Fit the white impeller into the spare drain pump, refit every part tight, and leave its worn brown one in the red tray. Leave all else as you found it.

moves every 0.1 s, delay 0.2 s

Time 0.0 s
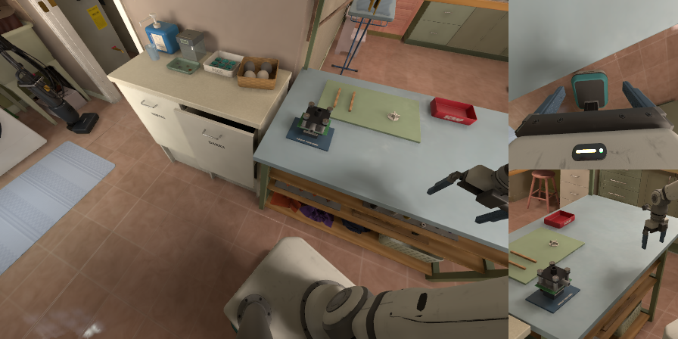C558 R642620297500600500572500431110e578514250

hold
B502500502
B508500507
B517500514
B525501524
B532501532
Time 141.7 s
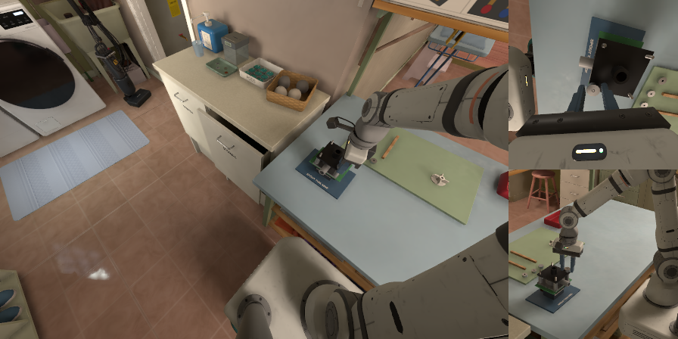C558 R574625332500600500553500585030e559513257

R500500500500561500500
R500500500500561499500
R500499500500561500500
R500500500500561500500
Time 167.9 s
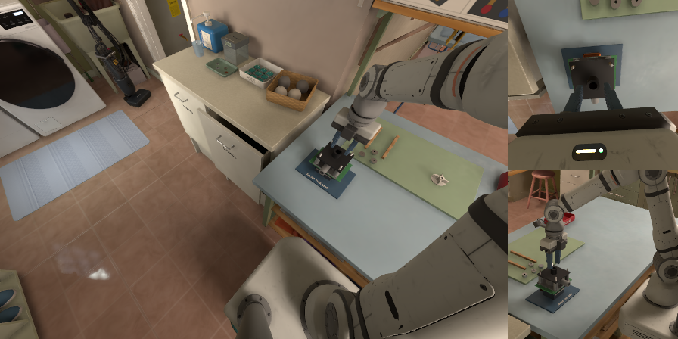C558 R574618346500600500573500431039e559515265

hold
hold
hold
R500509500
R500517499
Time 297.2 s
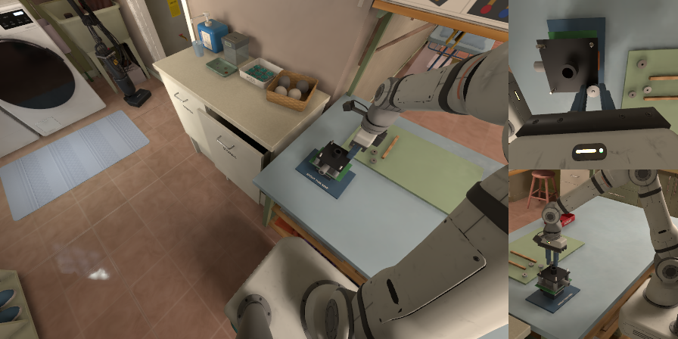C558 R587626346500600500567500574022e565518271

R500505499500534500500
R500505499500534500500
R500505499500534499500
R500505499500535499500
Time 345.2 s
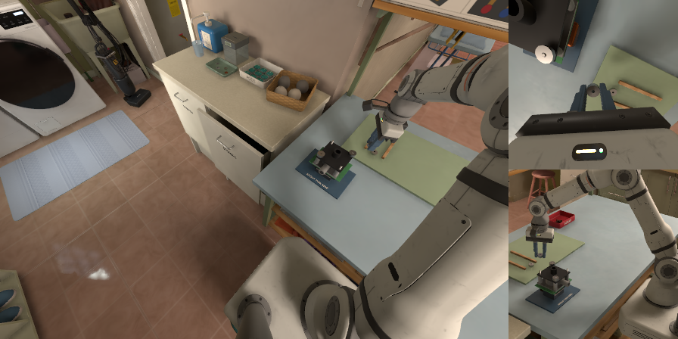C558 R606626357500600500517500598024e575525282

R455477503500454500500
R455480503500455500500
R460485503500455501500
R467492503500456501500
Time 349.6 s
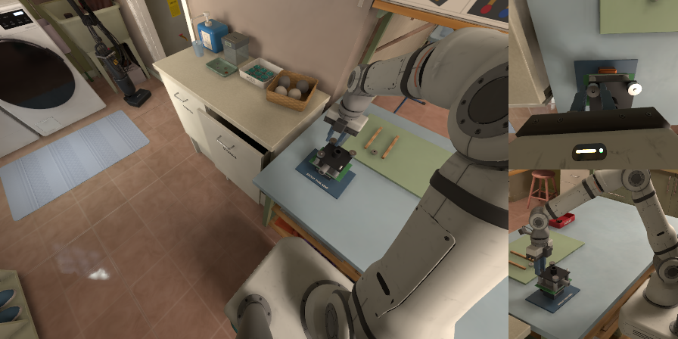C558 R574625359500600500569500428024e561521279

R500501500500561500500
R500501500500561500500
R500501500499562500500
R500501500499562500500
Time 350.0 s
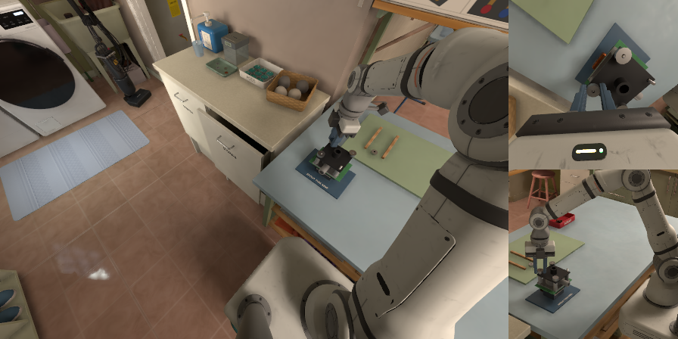C558 R574625359500600500487500401024e561521279

R500501500500561500500
R500501500500561500500
R500501500499558500510
R500501500499538500507
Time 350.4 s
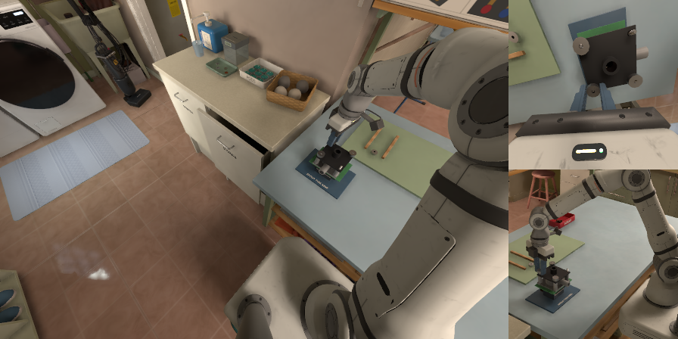C558 R574625359500600500415500448024e561521279

R500501500500511500500
R500501500500478500500
R500499500500453500500
R500499500500441500500
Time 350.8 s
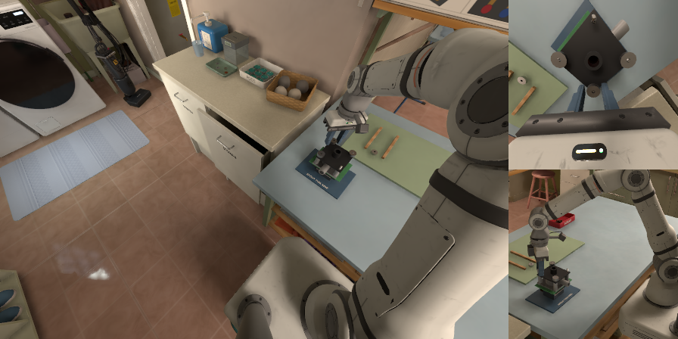C558 R574625359500600500401500485031e561521279

R500500500500439500500
R500500500500439500500
R500500500500439501500
R500500500500439501500
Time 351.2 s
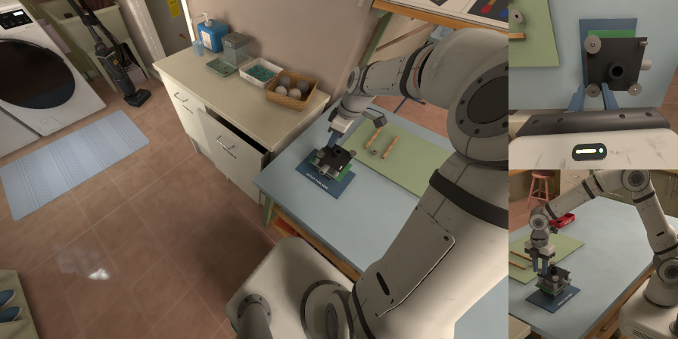C558 R574625359501600500445500416031e561521279

R500500500500439500500
R500500500500439500500
R499500500500439500500
R500500500500439500500
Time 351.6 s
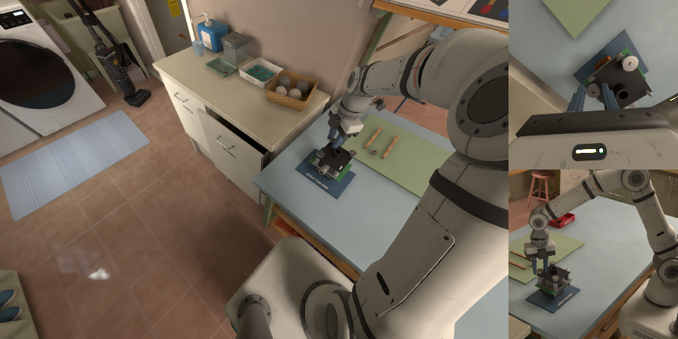C558 R574625359500600500520500402031e561521279

R500499500500439500500
R500499500500439500500
R500500500500439500500
R500500499500439500500
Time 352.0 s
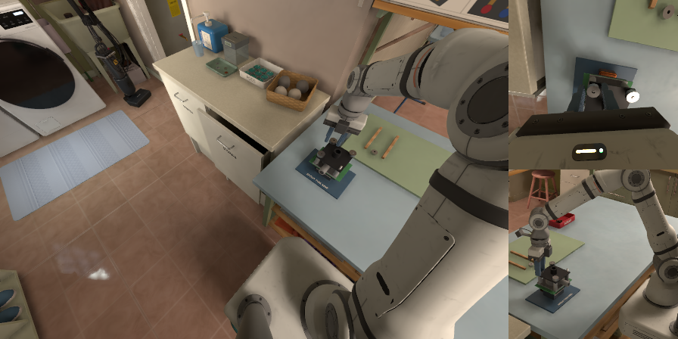C558 R573625359500600500593500463031e561521279

R500500499500439500500
R500500500500439500500
R500500500500439500500
R500500500500439500500
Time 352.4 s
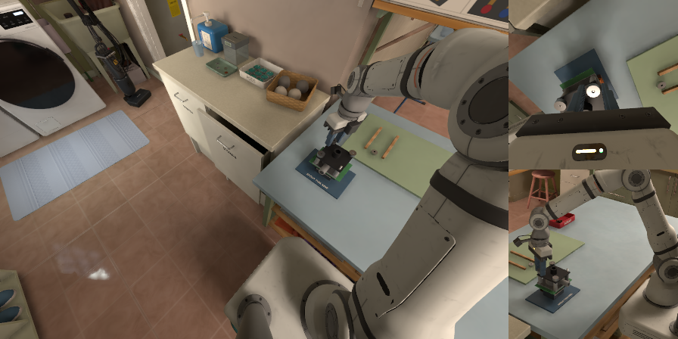C558 R573625359500600500592500539031e561521279

R500500500500439500500
R500500500500439500500
R500500500500439500500
R500499500500439500500
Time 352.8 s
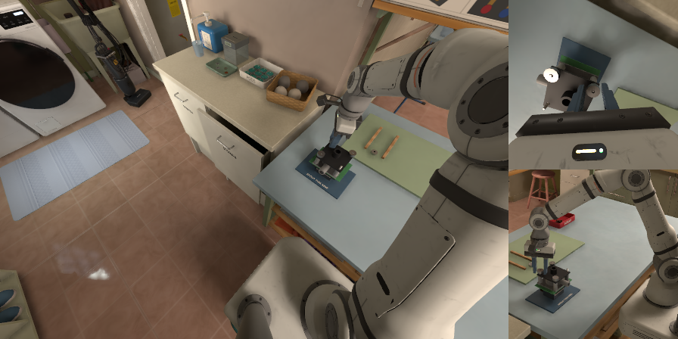C558 R573625359500600500528500596031e561521279

R500499500500439500500
R500500500500439500500
R500500500500443500489
R500500500500463500500
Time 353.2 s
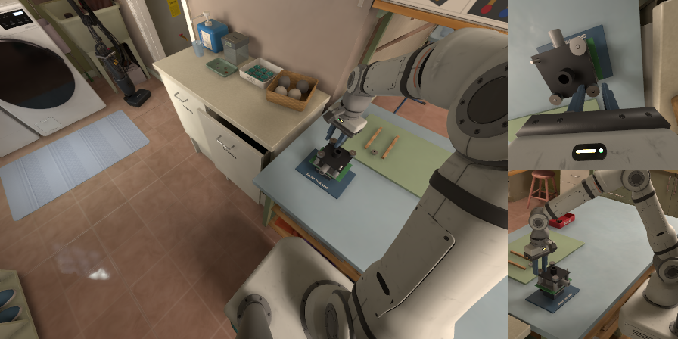C558 R573625359500600500434500575031e561521279

R500500500500485500500
hold
hold
hold
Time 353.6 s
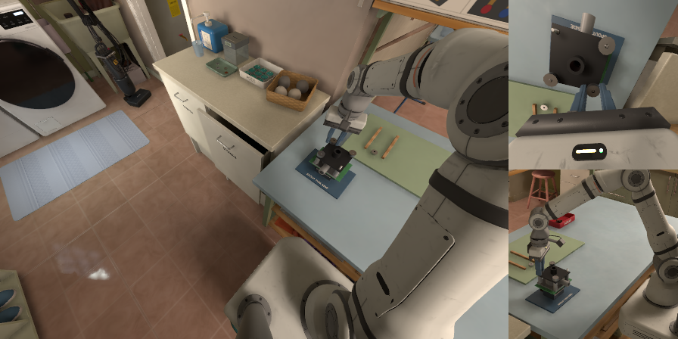C558 R574625359500600500408500539023e561521279

hold
R500500500500524500500
R500500500500549500500
R500500500500560500500
R500500500500561500500
R500500500500561500500
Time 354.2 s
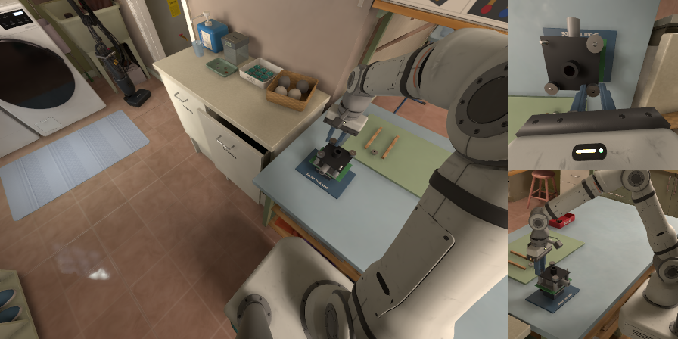C558 R574625359500600500420500560023e561521279

R500500500500561500500
R499500500500561500500
R499500500500561500500
R500500500500561500500
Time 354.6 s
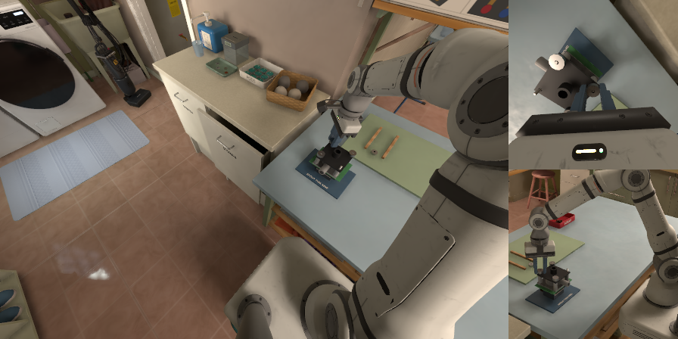C558 R574625359500600500506500600023e561521279

R500500500500561500500
R500500500500561500500
R500500500499561500500
R500500500499561500500
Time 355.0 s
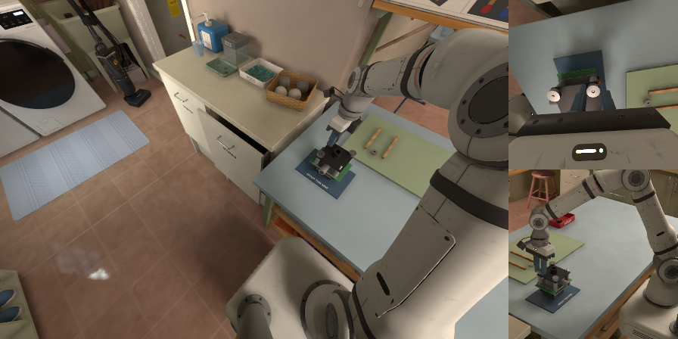C558 R574625359500600500581500558023e561521279

R500500500500561500500
R500500500500562499500
R500500500500562499500
R500500500500561500500
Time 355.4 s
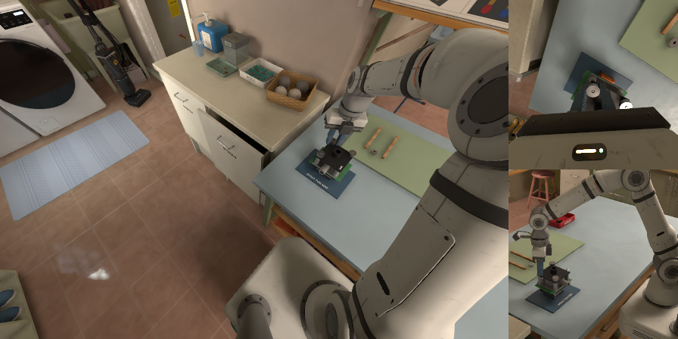C558 R573625359500600500599500485023e561521279

R500500500500561500500
R500500500500561500500
R500500500500561500500
R500500500499561500500
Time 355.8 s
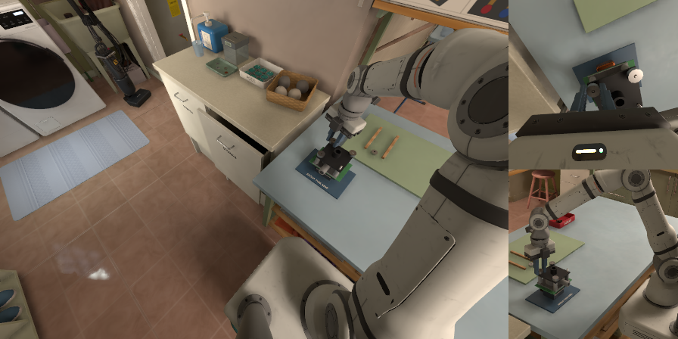C558 R573625359500600500540500408023e561521279

R500500500499561500500
R500500500500561500500
R500500500500561500500
R500500500499561500500
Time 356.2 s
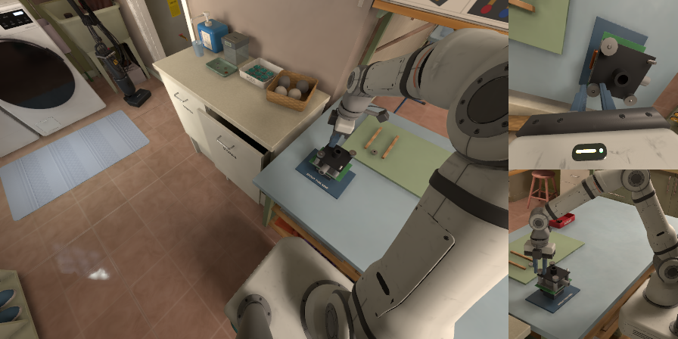C558 R573625359500600500454500411023e561521279

R500500500499557500510
R500500500500537500507
R500500500500511500500
R500500499500479500500
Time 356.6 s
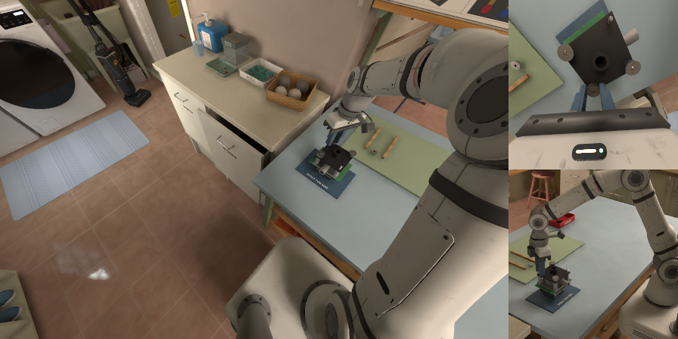C558 R573625359500600500403500477023e561521279

R500500500500453500500
R500500500500441500500
R500500500500439500500
R500500500500439500500
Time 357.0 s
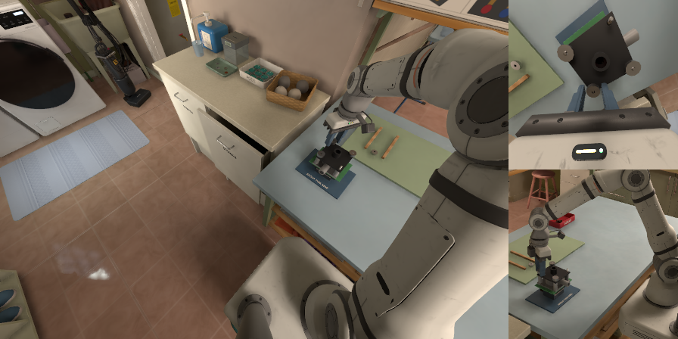C558 R573625359500600500409500458030e561521279

R500499500500439500500
R500499500500439500500
R500500500500439501500
R500500499500439501500
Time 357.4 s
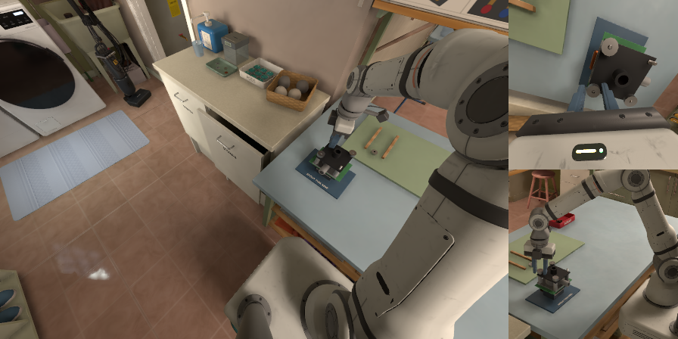C558 R573625359500600500476500403030e561521279

R500500500500439500500
R500500500500439500500
R500500500500439500500
R500500500500439500500
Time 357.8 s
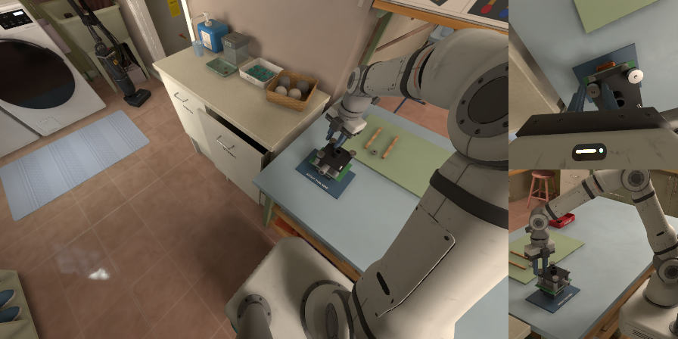C558 R573625359500600500551500414030e561521279

R500499500500439500500
R500500500500439500500
R500500500500439500500
R500500499500439500500
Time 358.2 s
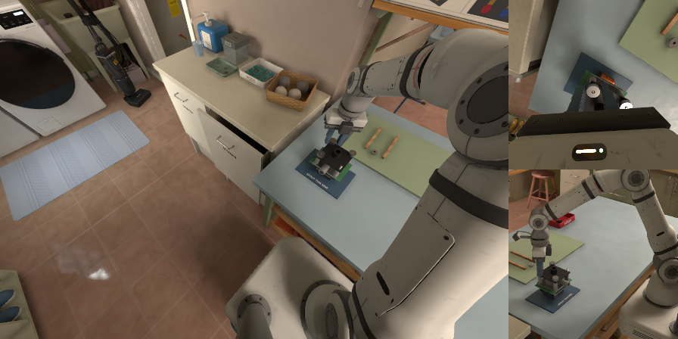C558 R573625359500600500600500496030e561521279

R500499500500439500500
R500500500500439500500
R500500500500439500500
R500500500500439500500
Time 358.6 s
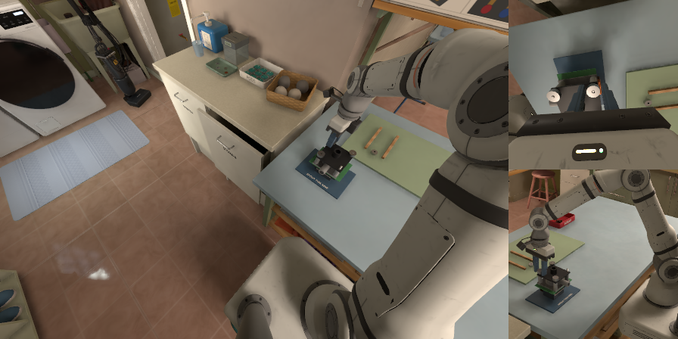C558 R574625359500600500566500575030e561521279

R500499500500439500500
R500500500500439501500
R500500499500439501500
R500500499500439500500
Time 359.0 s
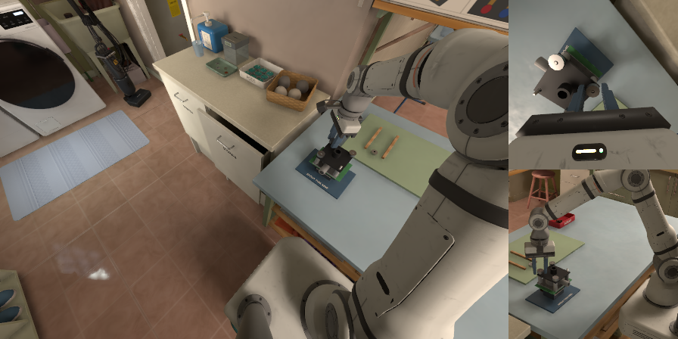C558 R574625359500600500484500599030e561521279

R500499500500443500489
R500500500500463500500
R500500500500485500500
hold
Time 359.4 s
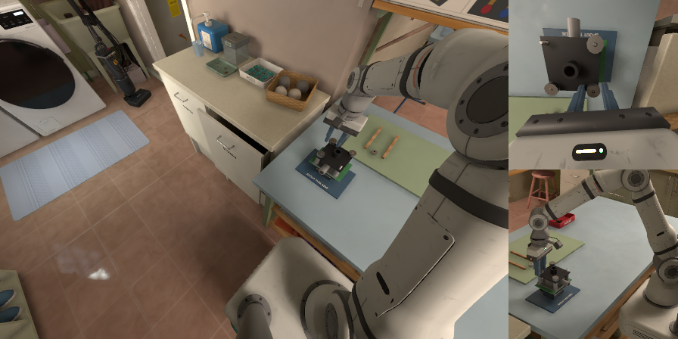C558 R574625359500600500414500552030e561521279

hold
R500500500500500500500
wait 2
R500500500500525500500
R500500500500549500500
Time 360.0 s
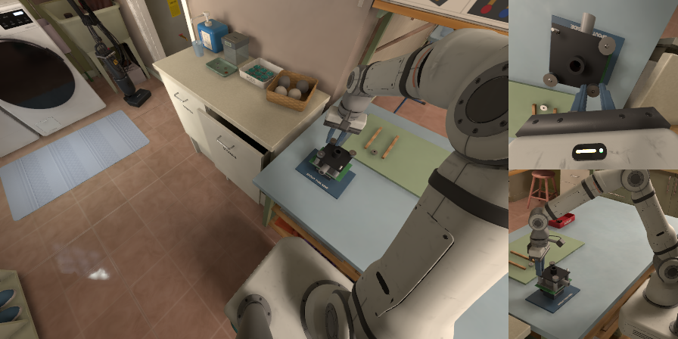C558 R574625359500600500408500539022e561522279

R500500500500560500500
R500500500500561499500
R500500500500561499500
R500500500500561500500
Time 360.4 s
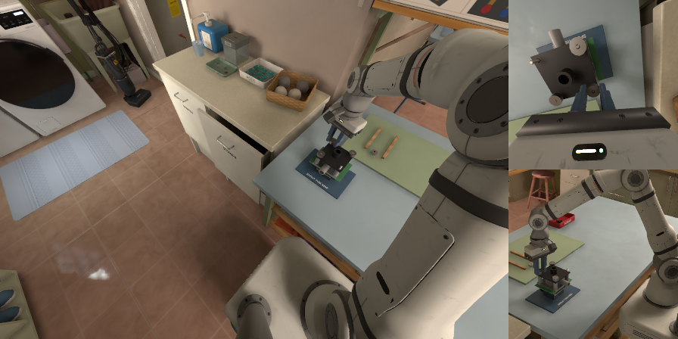C558 R574625359500600500443500582022e561521279

R500500500500561500500
R500500500500561499500
R500500500500561499500
R500500500500561500500
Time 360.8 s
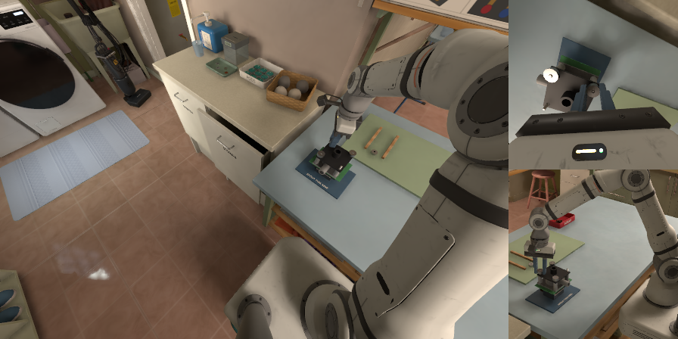C558 R574625359500600500528500596022e561521279

R500500500500561500500
R500500500499561500500
R500500500499561500500
R500500500499561500500
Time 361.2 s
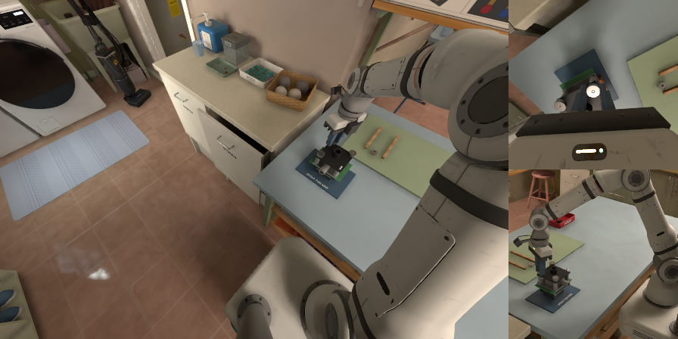C558 R574625359500600500596500528022e561521279

R500500500500561500500
R500500500500561499500
R500500500499561500500
R500500500499561500500
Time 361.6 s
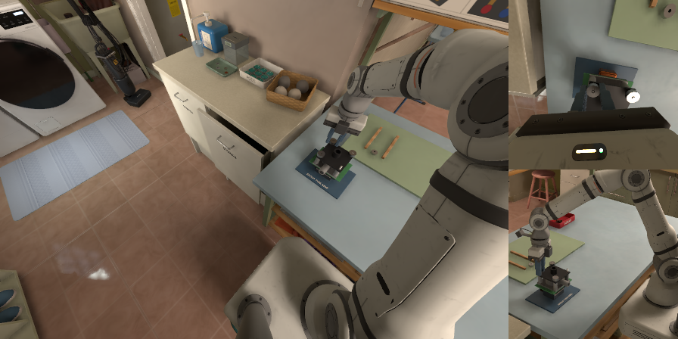C558 R573625359500600500583500444022e561521279

R500500500499561500500
R500500500500561499500
R500500500499561499500
R500500500499561500500
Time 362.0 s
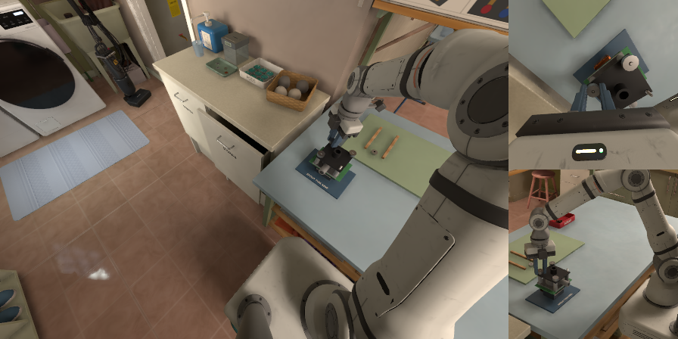C558 R573625359500600500509500400022e561521279

R500500500500562500500
R500500500500562500500
R500500500500561500500
R500500500500557500510
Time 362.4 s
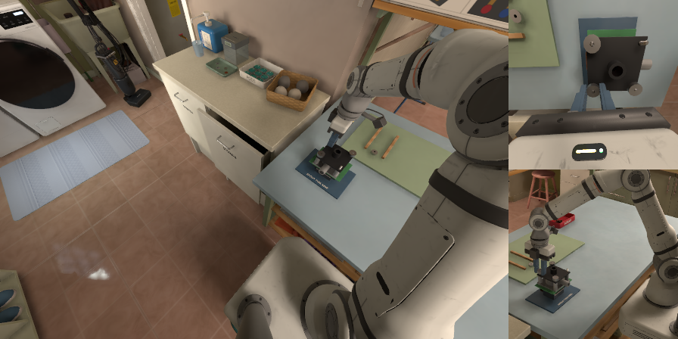C558 R573625359500600500428500431022e561521279

R500500500500537500508
R500500500500511500500
R500500500500478500500
R500500500500453500500
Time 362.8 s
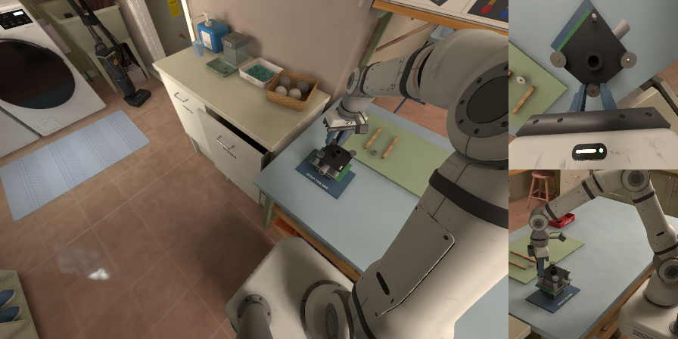C558 R573625359500600500401500489030e561521279

R500499500500441500500
R500499500500439500500
R500500499500439500500
R500500499500439500500
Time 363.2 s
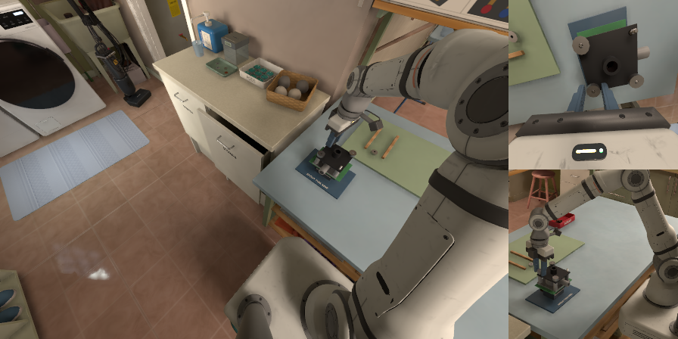C558 R573625359500600500428500430030e561521279

R500500500500439500500
R500500500500439500500
R500500500500439500500
R500499500500439500500
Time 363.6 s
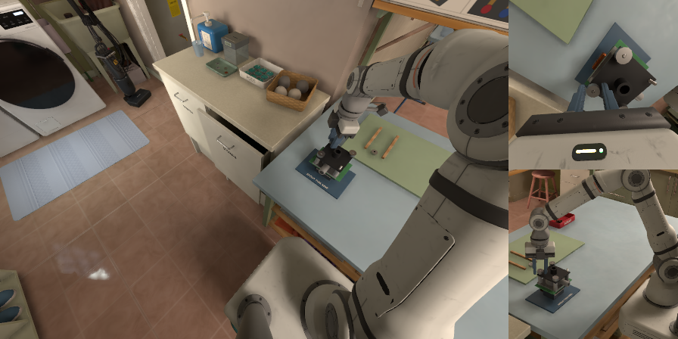C558 R574625359500600500509500400030e561521279

R500499500499439500500
R500500500499439500500
R500501500500439501500
R500500500500439501500
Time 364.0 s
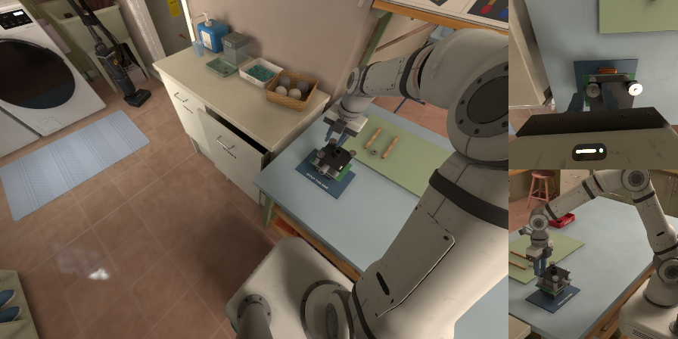C558 R574625359500600500583500444030e561521279

R500499500500439500500
R500500500500439500500
R500500500500439500500
R500500499500439500500
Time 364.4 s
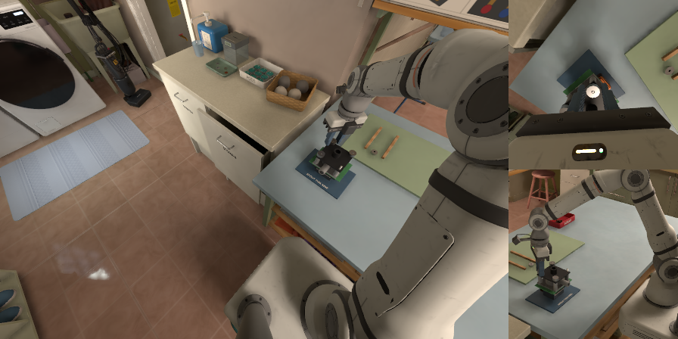C558 R573625359500600500596500529030e561521279

R500499500500439500500
R500499500500439500500
R500500500500439501500
R500500500500439501500
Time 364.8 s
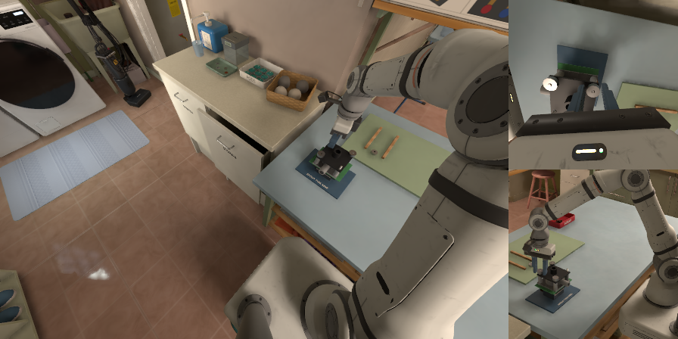C558 R574625359500600500538500592030e561521279

R500500500500439500500
R500500500501439500500
R499500499500439500500
R500500499500443500489
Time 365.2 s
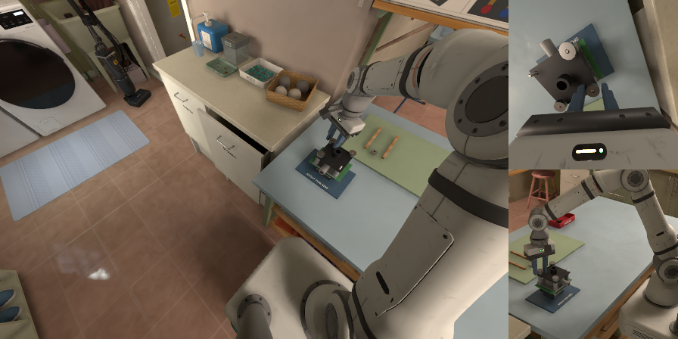C558 R574625359500600499462500593030e561522280

R500500500500463500500
R500500500500485501500
hold
R500499500500500500500
